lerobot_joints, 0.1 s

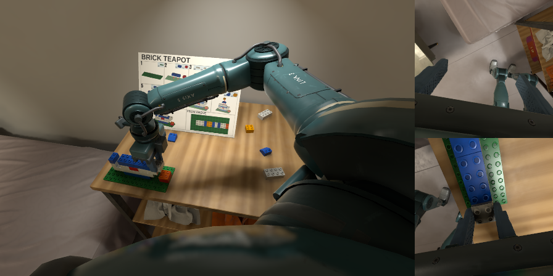R joints 86 36 -101 102 -96 77 29, 443 -133 90, 0 1 -100, 62 -78 -1, 31. L joints 120 64 -107 95 104 -98 31, 452 363 297, 0 0 -100, 0 -100 0, 110. Torso joints 391. Base. Head -39 46. Camera 92 -51 540, 54 -44 -72, -63 -78 0
{"right_j1.pos": 85.8, "right_j2.pos": 36.3, "right_j3.pos": -100.7, "right_j4.pos": 102.4, "right_j5.pos": -96.1, "right_j6.pos": 77.4, "right_j7.pos": 28.6, "right_grip.pos": 28, "left_j1.pos": 119.6, "left_j2.pos": 63.5, "left_j3.pos": -107.2, "left_j4.pos": 95.4, "left_j5.pos": 103.7, "left_j6.pos": -98.3, "left_j7.pos": 30.9, "left_grip.pos": 100, "t1.pos": 391.0, "forward.pos": 0.0, "left.pos": 0.0, "turn_left.pos": 0.0, "pan.pos": -39.0, "tilt.pos": 46.1}

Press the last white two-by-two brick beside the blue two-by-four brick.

{"right_j1.pos": 85.4, "right_j2.pos": 36.2, "right_j3.pos": -100.9, "right_j4.pos": 102.2, "right_j5.pos": -96.5, "right_j6.pos": 77.0, "right_j7.pos": 28.5, "right_grip.pos": 0, "left_j1.pos": 119.5, "left_j2.pos": 63.5, "left_j3.pos": -107.2, "left_j4.pos": 95.3, "left_j5.pos": 103.7, "left_j6.pos": -98.2, "left_j7.pos": 30.9, "left_grip.pos": 100, "t1.pos": 390.9, "forward.pos": 0.0, "left.pos": 0.0, "turn_left.pos": 0.0, "pan.pos": -38.8, "tilt.pos": 46.1}
